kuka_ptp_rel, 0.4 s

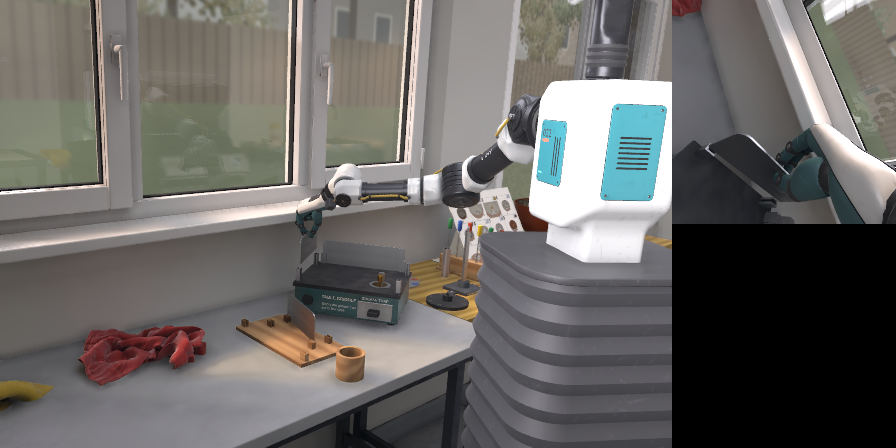R joints 7 57 68 30 -44 10, 417 -731 977, -4 -35 -94, 92 -37 10, 0, tips 15 40 124, 24 53 126, 6 54 125, -10 41 59, -21 39 54. Torso joints 457. Base. Camera 582 965 1394, -14 -97 -22, -99 13 4

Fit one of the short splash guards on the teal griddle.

PTP_REL {A1 3.22, A2 -1.53, A3 -3.90, A4 -0.98, A5 0.19, A6 -1.84}
